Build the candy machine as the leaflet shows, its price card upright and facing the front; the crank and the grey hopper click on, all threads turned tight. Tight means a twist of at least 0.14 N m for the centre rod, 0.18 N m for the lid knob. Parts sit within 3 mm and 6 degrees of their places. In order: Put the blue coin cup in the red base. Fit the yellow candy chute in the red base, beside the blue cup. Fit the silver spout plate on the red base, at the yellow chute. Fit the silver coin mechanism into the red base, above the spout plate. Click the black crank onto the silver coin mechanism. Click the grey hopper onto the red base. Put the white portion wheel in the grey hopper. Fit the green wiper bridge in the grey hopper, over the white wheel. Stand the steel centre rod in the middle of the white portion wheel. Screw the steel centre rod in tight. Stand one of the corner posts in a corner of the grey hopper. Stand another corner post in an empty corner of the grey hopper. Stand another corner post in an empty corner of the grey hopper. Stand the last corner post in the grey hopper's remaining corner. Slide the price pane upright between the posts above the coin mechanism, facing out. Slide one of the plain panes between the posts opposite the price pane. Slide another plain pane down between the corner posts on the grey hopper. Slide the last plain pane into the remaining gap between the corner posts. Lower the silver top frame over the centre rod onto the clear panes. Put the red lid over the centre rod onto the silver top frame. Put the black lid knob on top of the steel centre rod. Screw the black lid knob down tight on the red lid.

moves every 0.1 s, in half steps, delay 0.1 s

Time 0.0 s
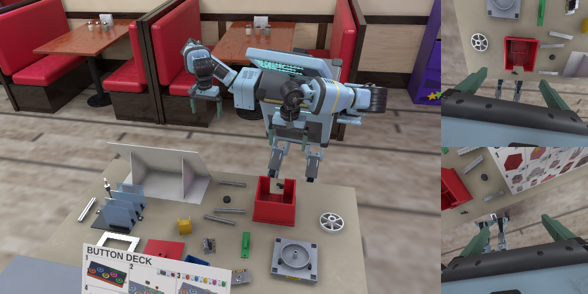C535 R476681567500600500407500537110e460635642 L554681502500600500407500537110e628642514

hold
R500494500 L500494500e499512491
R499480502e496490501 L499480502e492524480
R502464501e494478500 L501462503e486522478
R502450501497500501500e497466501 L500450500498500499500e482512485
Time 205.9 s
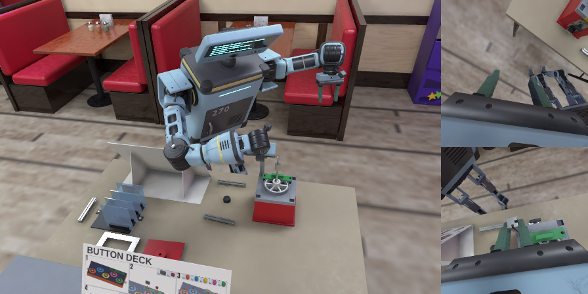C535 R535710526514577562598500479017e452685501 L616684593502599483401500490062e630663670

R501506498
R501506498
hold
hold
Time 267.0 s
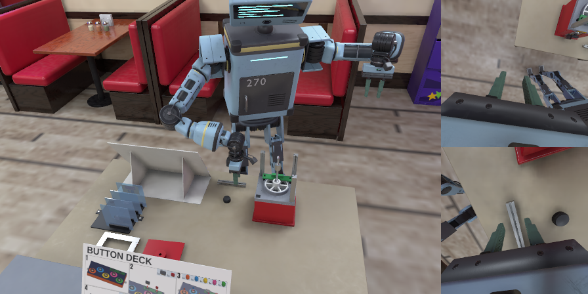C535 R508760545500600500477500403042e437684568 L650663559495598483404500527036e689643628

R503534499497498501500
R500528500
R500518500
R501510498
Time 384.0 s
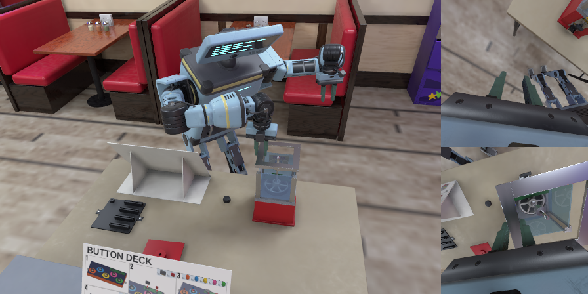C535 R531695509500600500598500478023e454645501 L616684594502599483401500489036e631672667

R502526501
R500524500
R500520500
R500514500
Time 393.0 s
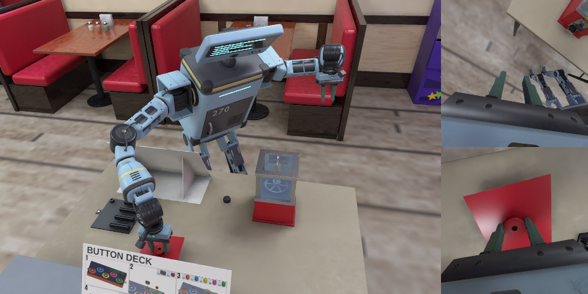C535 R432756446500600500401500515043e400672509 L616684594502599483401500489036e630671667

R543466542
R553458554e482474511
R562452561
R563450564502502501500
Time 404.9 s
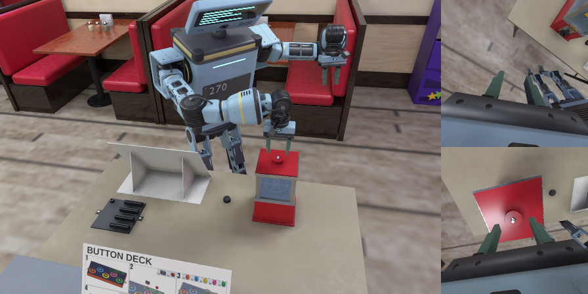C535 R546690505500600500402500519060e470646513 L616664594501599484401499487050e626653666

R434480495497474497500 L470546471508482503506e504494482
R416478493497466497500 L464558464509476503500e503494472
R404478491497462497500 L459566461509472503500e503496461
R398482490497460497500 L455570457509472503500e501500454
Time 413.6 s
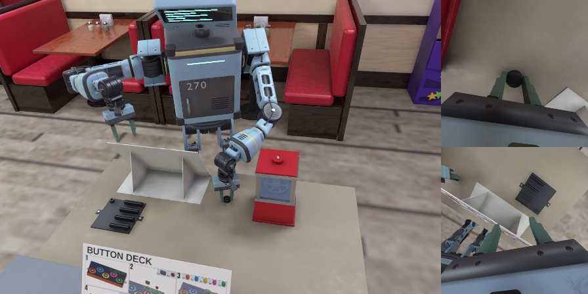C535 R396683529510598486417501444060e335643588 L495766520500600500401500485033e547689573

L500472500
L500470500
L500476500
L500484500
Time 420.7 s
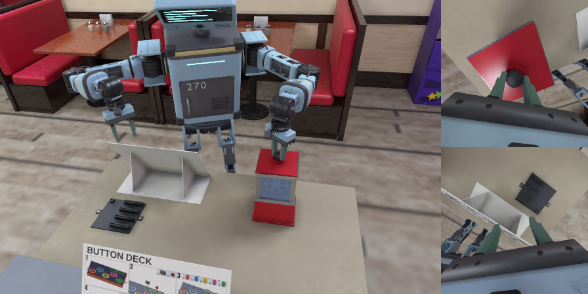C535 R396683529510598486417501444060e335643588 L547694505499600499447500585033e584645573

L504506501501610498500e501496503
L506506502501610498500
L504506501499610497500
L504504499499610497500
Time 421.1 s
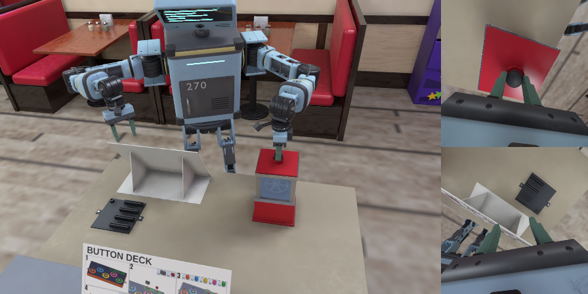C535 R396683529510598486417501444060e335643588 L547694505499600500524500597033e584645573

L504504499501610498500e501496503
L504504499500610500500
L504504499500610500500
L504504499500608500500e502496501
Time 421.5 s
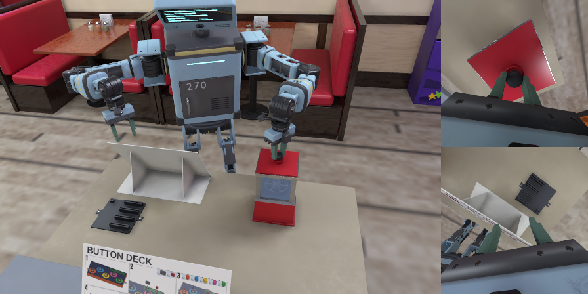C535 R396683529510598486417501444060e335643588 L547694505500600500587500549033e584644573

L504504499500606500500
L503504499498592499500
L503504499500572500500
L503504499500542500500
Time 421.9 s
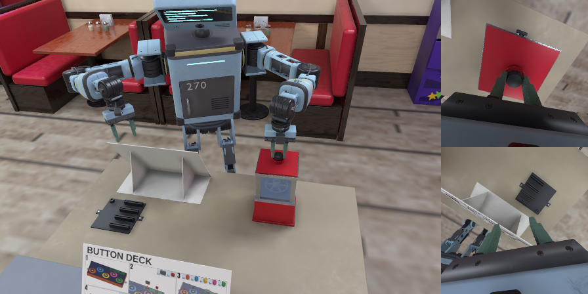C535 R396683529510598486417501444060e335643588 L547694505500600500598500480033e584644573

hold
hold
hold
L503504499500500500512
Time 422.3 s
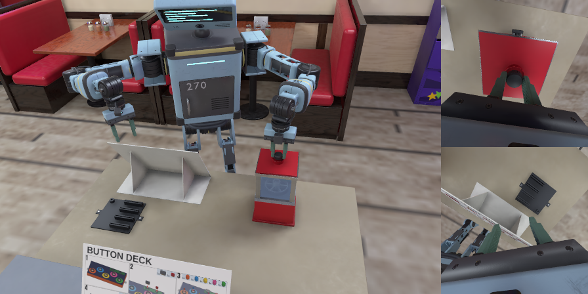C535 R396683529510598486417501444060e335643588 L547694505500600500595500469033e584644573

hold
hold
hold
L499500502500486500500
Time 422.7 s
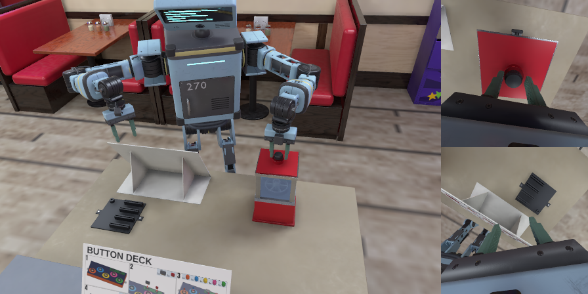C535 R396683529510598486417501444060e335643588 L548695505500600500595500469045e584644573

L499500502500460500500
L500502500500432500500e500496500
L500502500500410500500
L500500500500398500500
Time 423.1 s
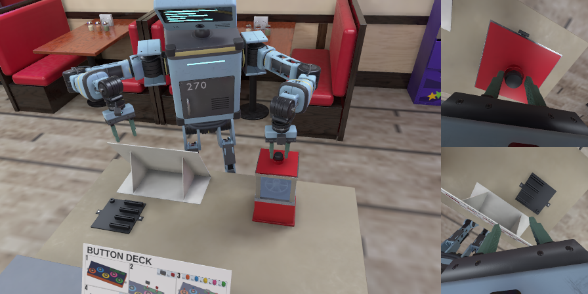C535 R396683529510598486417501444060e335643588 L548695505500600500600500505045e584644573

L500500500500394500500
L500500500500394500500e498498499
L500500500500394500500
L500500500500392500500
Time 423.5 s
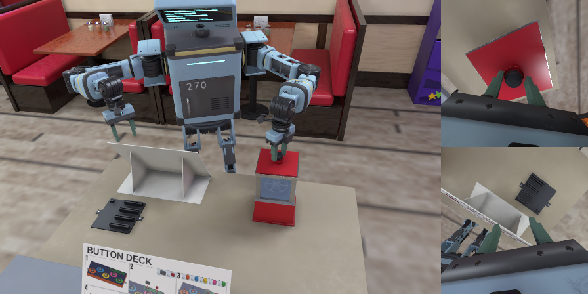C535 R396683529510598486417501444060e335643588 L548695505500600499567501574045e584645573

L500504500502392501500
L500500500500394500500e501498498
L500498500500394500500
L500500500500392500500
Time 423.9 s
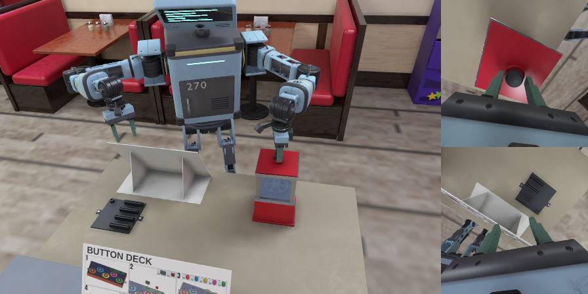C535 R396684529510598486417501444060e335643588 L548695505500600500495500600045e584645573

L500500500500392500500
L500500500500394500500e500500500
L500500500500394500500
L500500500500394500500
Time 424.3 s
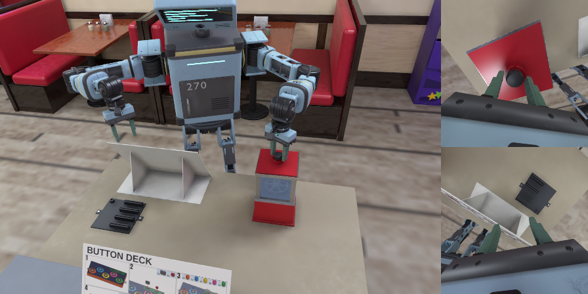C535 R396683529510598486417501444060e335643588 L548695505500600500425500566045e584646573

L500502500500394500500e500500500
L500500500500394500500
L500498500500392500500
L500500500500392500500
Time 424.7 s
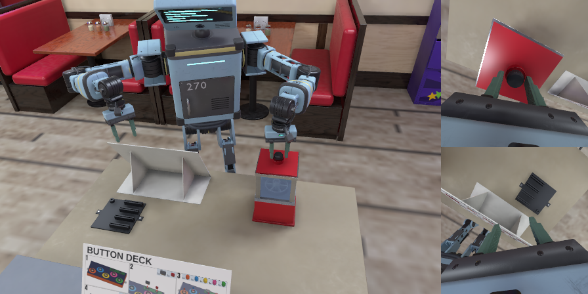C535 R396683529510598486417501444060e335643588 L548695505500600500400500492045e584646573

L500502500500394500500e500502500
L500502500500394500500
L500500500500394500500
L498500499499392502500
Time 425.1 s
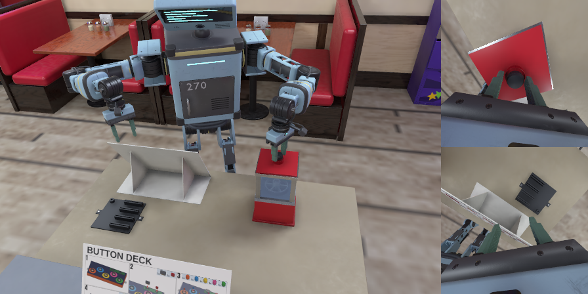C535 R396683529510598486417501444060e335643588 L548695505500600500436500423045e584647573

L500500500498392499500e501500503
L500500500500402500500
L500498500500420500500
L500502500500446500500
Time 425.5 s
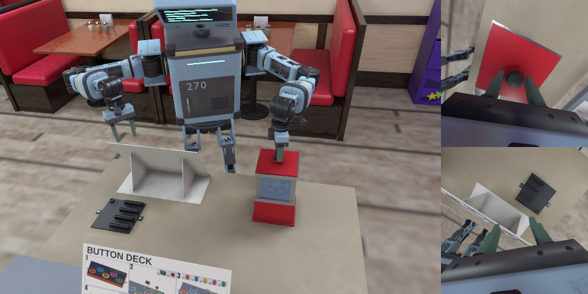C535 R396683529510598486417501444060e335643588 L548695505500600500511500401045e584648573

L500500500500476500500
hold
hold
L500500500500500500460
L500500500500500500460
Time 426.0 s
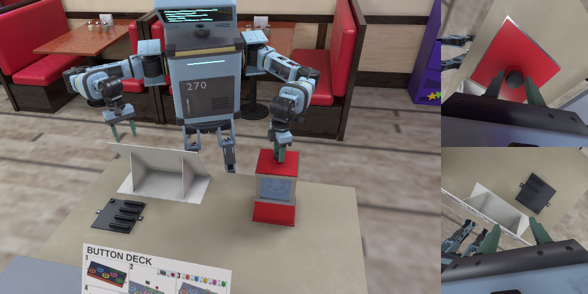C535 R396683529510598486417501444060e335643588 L548695505500600500522500402045e584648573

L500500500500500500460
L500500500500500500490
L500500500500516500490
L500500500500540500490
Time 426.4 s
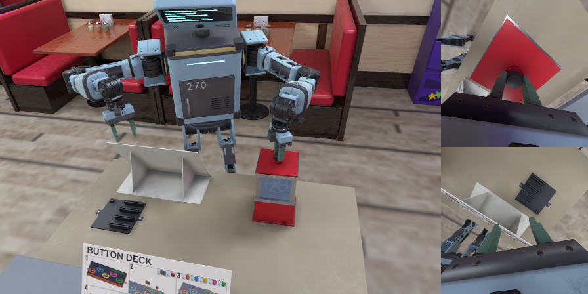C535 R396683529510598486417501444060e335643588 L548695505500600500522500403033e584648573

L500500500500568500500e502492501
L500500500500590500500
L499500502500602500500
L499500502500606500500
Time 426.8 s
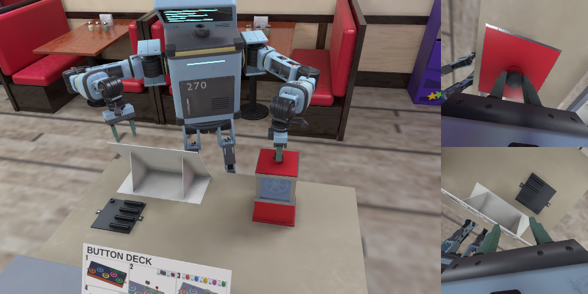C535 R396684529510598486417501444060e335643588 L548695505500600500476500403033e584647573

L499500502500608500500e502494501
L499500502500608500500
L501500503500608500500
L501500503500606500500
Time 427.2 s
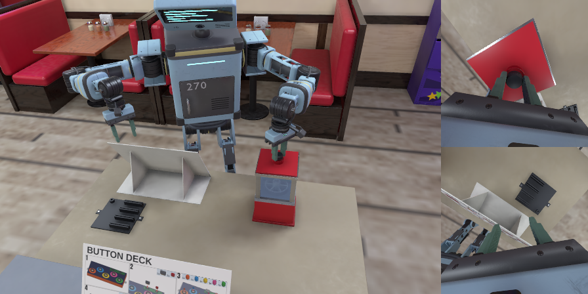C535 R396684529510598486417501444060e335643588 L547695505500600500414500449033e584646573

L501500504500606500500e501494503
L501500504500608500500
L503500503500608500500
L503500503501608498500
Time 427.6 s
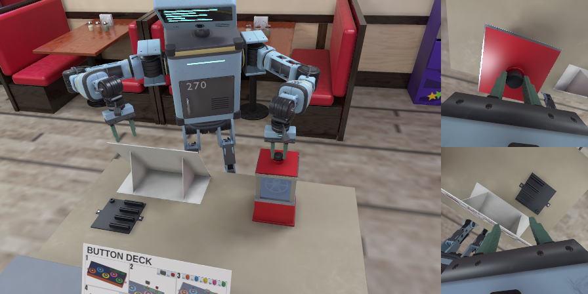C535 R396683528510598486417501444060e335643588 L547695505500600499407500536033e584646573

L503500503501606498500e503494499
L503500503501606498500
L505500504501606498500
L506498502501608498500
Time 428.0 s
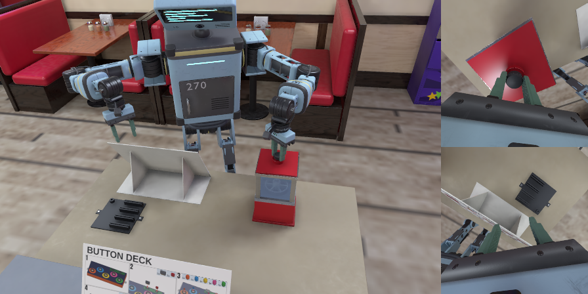C535 R396684529510598486417501444060e335643588 L547695505500600499451501587033e584645573

L506498502501608498500e500492500
L506498502501606498500
L506498502501606498500
L506498500501606498500
